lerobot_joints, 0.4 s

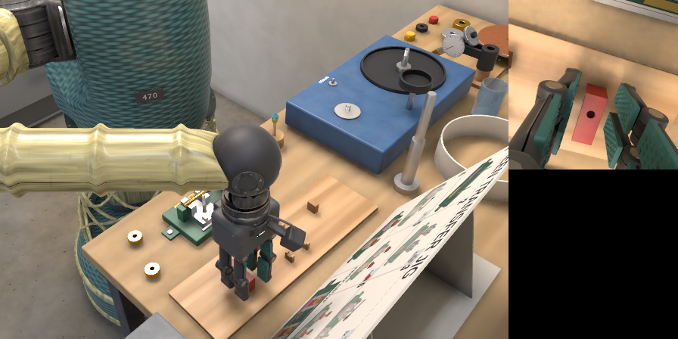R joints 106 25 82 102 105 86 -130, 693 46 44, 0 0 -100, 42 -91 0, 34. Torso joints 398. Camera 1137 -105 697, -68 25 -68, 34 94 1
{"j1.pos": 106.5, "j2.pos": 25.1, "j3.pos": 82.0, "j4.pos": 101.9, "j5.pos": 104.6, "j6.pos": 86.0, "j7.pos": -129.9, "grip.pos": 30, "t1.pos": 397.6}

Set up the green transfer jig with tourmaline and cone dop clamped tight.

{"j1.pos": 106.5, "j2.pos": 25.0, "j3.pos": 82.0, "j4.pos": 101.8, "j5.pos": 104.7, "j6.pos": 86.0, "j7.pos": -129.8, "grip.pos": 8, "t1.pos": 397.6}
